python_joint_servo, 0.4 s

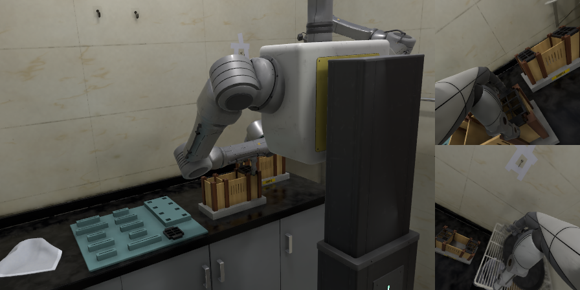R joints 58 87 -33 87 -99 77 -158, 634 -480 532, 0 0 -100, 99 -14 0, 104, tips 9 -10 133, 25 112 135, 7 113 135, -11 113 131. L joints 49 8 -75 91 4 -85 92, 592 -144 160, 12 -10 -99, -99 -1 -12, 54, tips 11 -2 134, 17 -98 136, 7 -48 68, -11 -46 60. Torso joints 797. Base. Camera -608 692 647, 84 -48 -25, -51 -86 -5
right.servo_j([1.010, 1.526, -0.579, 1.511, -1.731, 1.342, -2.752])
right.gripper.move(0.104)
right.move_thumb(0.009, -0.010, 0.133)
right.move_index(0.025, 0.112, 0.135)
right.move_middle(0.007, 0.113, 0.135)
right.move_ring(-0.011, 0.113, 0.131)
left.servo_j([0.858, 0.138, -1.314, 1.586, 0.075, -1.481, 1.609])
left.gripper.move(0.054)
left.move_thumb(0.011, -0.002, 0.134)
left.move_index(0.017, -0.098, 0.136)
left.move_middle(0.007, -0.048, 0.068)
left.move_ring(-0.011, -0.046, 0.060)
torso.move(0.797)
base.move(0.000, 0.000, 0.000)

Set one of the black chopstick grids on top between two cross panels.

right.servo_j([1.013, 1.526, -0.578, 1.512, -1.731, 1.345, -2.751])
left.servo_j([0.925, 0.096, -1.287, 1.517, 0.238, -1.543, 1.521])
left.gripper.move(0.039)
left.move_thumb(0.012, -0.014, 0.134)
left.move_index(0.017, -0.086, 0.136)
left.move_middle(0.007, -0.047, 0.068)
torso.move(0.796)
